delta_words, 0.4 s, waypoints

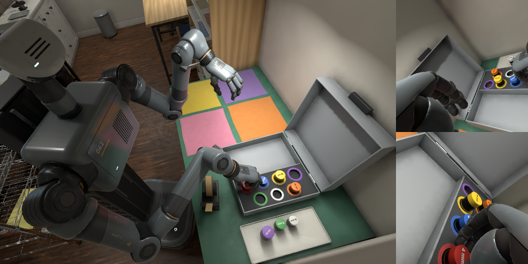R 91 770 292, 2 99 -17, 100 -1 8, 26, tips 16 26 123, 25 67 124, 6 69 125, -14 43 57. L 39 540 565, 15 98 -9, -83 17 53, 48, tips 16 -15 123, 26 -79 125, 6 -80 125, -15 -79 121. Base. Camera 1599, -11 80 59, 99 13 0

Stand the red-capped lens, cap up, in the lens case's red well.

R down 3 tipaway 0 open 4t500497500i500502500m500502500r500500500 L right 1 tipaway 0 open 1t500500500i500501500m500501500r500501500 B500500500
